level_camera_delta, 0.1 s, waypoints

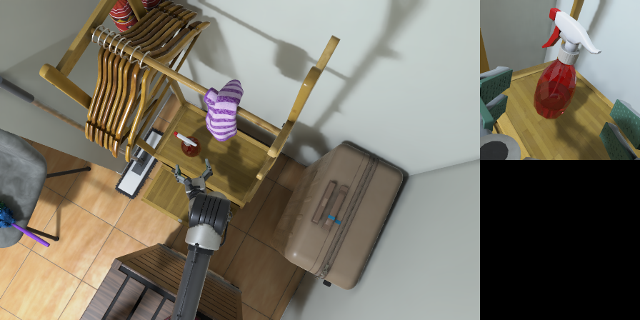R -188 1617 216, -18 47 87, 98 0 20, 112. Camera 2202, 1 99 15, 100 -1 0

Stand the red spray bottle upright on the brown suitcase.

R490540550
